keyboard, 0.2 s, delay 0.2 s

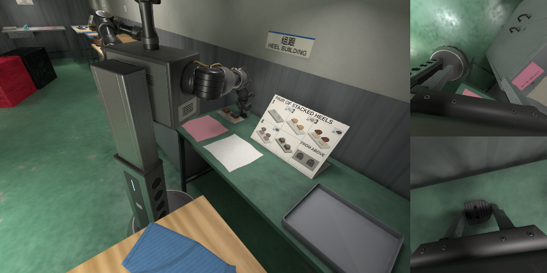R 321 706 1274, 28 94 20, 60 0 -80, 60. L -350 483 1303, 0 100 0, 57 0 82, 110. Base. Camera 723, 2 59 81, 100 -3 0

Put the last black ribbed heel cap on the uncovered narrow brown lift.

R> r11 x14
